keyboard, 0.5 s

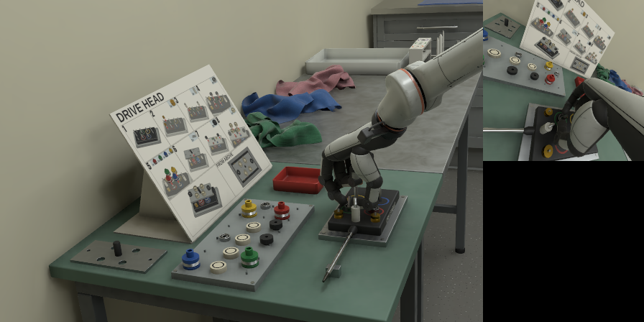R 168 564 1192, 0 100 1, -65 -1 76, 6, tips 24 46 155, 26 84 157, 9 64 90, -14 61 81, -31 59 73. Base. Camera 599, -3 35 94, 100 9 0

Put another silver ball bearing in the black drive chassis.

> a21 r37 w10 q4 z9 thumb 0 -5 0 index -1 8 0 middle -1 -2 14 ring 0 -2 9 little 1 -3 8
